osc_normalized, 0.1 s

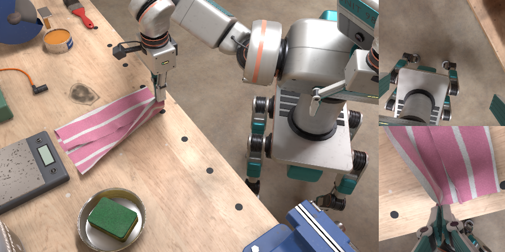R 381 -524 86, 0 1 -100, -75 -66 -1, 2. L 433 -64 164, -8 0 -100, 0 -100 0, 144. Camera 1000 -321 765, -61 -12 -78, -20 98 1

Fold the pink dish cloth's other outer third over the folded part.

[-0.074, -0.066, 0.008, 0.000, 0.000, 0.000, 1.00, 0.000, 0.000, 0.000, 0.000, 0.000, 0.000, -1.00]
